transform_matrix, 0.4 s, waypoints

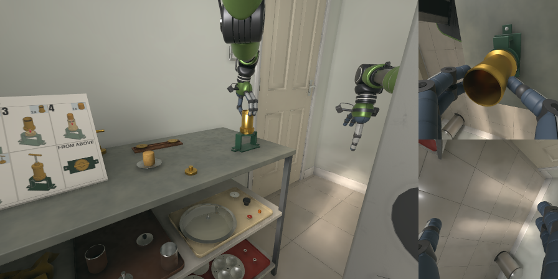R 445 -428 873, 39 -22 -89, 74 -51 45, 126, tips 0 -75 146, 12 74 147, -12 74 147. L 624 -46 941, -35 -8 -93, 91 21 -36, 47, tips 0 33 145, 12 -31 147, -12 -31 147. Base. Camera -187 296 1093, 93 -19 -30, -20 -98 0
right matrix: 0.552 0.737 0.391 0.445 0.833 -0.506 -0.223 -0.428 0.033 0.449 -0.893 0.873; gripper: 0.126; thumb: 0.000 -0.075 0.146; index: 0.012 0.074 0.147; middle: -0.012 0.074 0.147
left matrix: -0.224 0.909 -0.352 0.624 0.975 0.211 -0.076 -0.046 0.005 -0.360 -0.933 0.941; gripper: 0.047; thumb: 0.000 0.033 0.145; index: 0.012 -0.031 0.147; middle: -0.012 -0.031 0.147
base: 0.000 0.000 0.000

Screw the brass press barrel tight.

right matrix: 0.552 0.737 0.391 0.445 0.834 -0.505 -0.224 -0.428 0.032 0.449 -0.893 0.873
left matrix: 0.108 0.927 -0.360 0.625 0.994 -0.103 0.035 -0.048 -0.005 -0.362 -0.932 0.941; gripper: 0.032; thumb: 0.000 0.015 0.141; index: 0.012 -0.017 0.144; middle: -0.012 -0.017 0.144
base: 0.000 -0.001 -0.001
